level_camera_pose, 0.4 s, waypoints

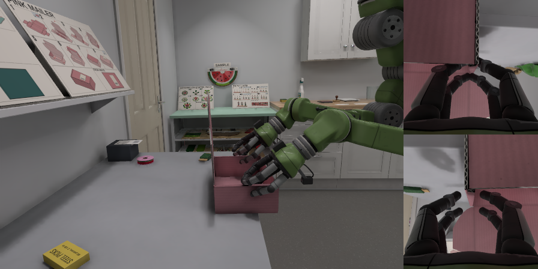R 123 270 863, -79 61 3, -4 0 -100, 33, tips 18 -25 146, 18 25 147, -18 25 146, -18 -25 146. L 116 277 615, -80 60 6, -7 1 -100, 3, tips 17 13 146, 18 -7 146, -18 -6 146, -18 3 145. Base. Camera 1215, -1 22 98, 100 4 0
R531568466421561503496500400033t500500500i500500500m500500500r500500500 L529569404420560506493501400003t500500500i500500500m500500500r500500500 B500500500

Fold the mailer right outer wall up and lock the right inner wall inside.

R531568466421561503496500400019t500509500i500492500m500494500r500506500 L530572403422562505494500400001t501479489i500530482m500529482r500471481
